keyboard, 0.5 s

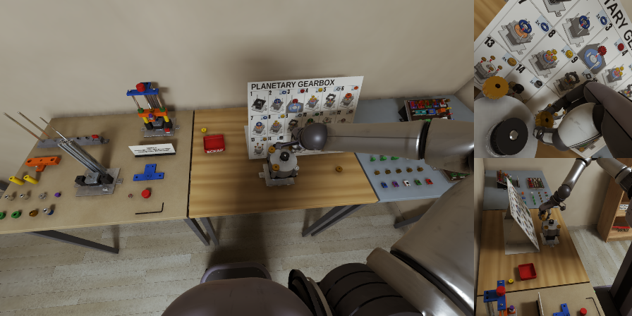R 198 542 406, 0 100 1, 12 -1 99, 12, tips 13 22 104, 12 55 105, 6 38 53, -8 36 47. Base. Camera 669, 0 83 55, 100 0 0

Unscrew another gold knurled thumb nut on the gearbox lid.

> r8 e48 j1 z5 thumb 1 -10 1 index -1 10 1
